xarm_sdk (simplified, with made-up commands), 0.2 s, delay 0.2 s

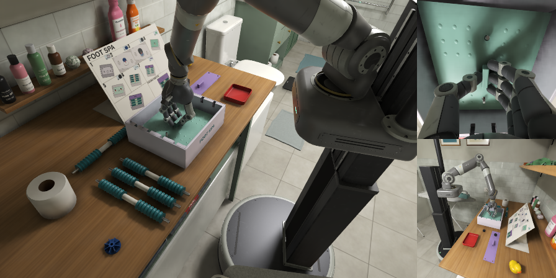R 549 -80 74, 5 -1 -100, 95 -31 5, 9, tips 0 -20 175, 30 10 178, 0 13 178, -30 12 178. Base. Camera 317 683 731, 10 -71 -69, -98 -19 6
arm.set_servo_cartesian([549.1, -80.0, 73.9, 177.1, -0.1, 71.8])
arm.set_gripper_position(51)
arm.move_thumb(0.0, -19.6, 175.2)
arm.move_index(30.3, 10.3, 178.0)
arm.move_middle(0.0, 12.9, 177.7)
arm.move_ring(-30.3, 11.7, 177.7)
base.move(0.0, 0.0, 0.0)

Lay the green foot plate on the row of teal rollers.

arm.set_servo_cartesian([549.3, -80.3, 119.8, 177.1, -0.1, 71.8])
arm.set_gripper_position(0)
arm.move_thumb(0.0, -7.4, 170.3)
arm.move_index(30.3, 3.4, 175.1)
arm.move_middle(0.0, 6.1, 174.8)
arm.move_ring(-30.3, 4.6, 174.8)
base.move(-0.1, 0.0, 0.0)
